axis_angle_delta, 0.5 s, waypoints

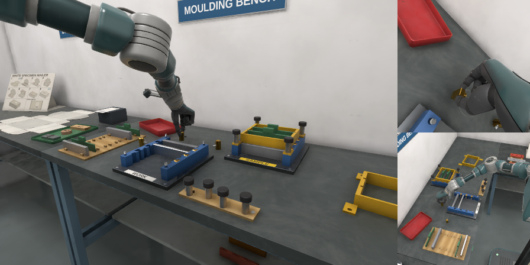R 686 -139 56, 0 0 -100, 98 17 0, 3, tips 15 35 124, 16 62 125, 6 44 70, -10 40 62, -21 39 55. Base. Camera -46 -713 347, 79 53 -30, 54 -84 -3

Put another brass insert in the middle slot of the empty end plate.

position: -7.6 0.9 6.8; rotation: 0.01 0.00 -1.00 4.6; gripper: 0.0; thumb: 0.1 1.1 -0.3; index: 0.1 -1.0 -0.3; middle: 0.0 0.0 -0.4; ring: 0.0 0.1 -0.5; little: 0.0 0.1 -0.3
base: 0.0 0.0 0.0
